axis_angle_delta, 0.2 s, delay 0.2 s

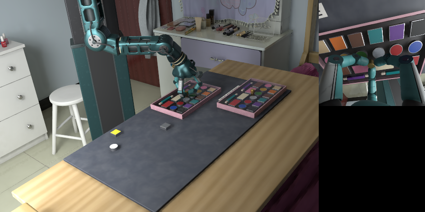R 173 313 34, 0 0 -100, -10 -100 0, 15, tips 0 -17 134, 13 8 133, -13 7 133. Base. Camera 1492 -46 730, -87 16 -47, 23 97 -10

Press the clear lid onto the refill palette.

position: 0.0 0.0 1.0; rotation: 0.35 -0.60 0.72 0.1; gripper: 3.5; thumb: 0.0 -0.9 0.3; index: 0.9 0.5 0.3; middle: -1.0 0.5 0.3
base: 0.0 0.0 0.0
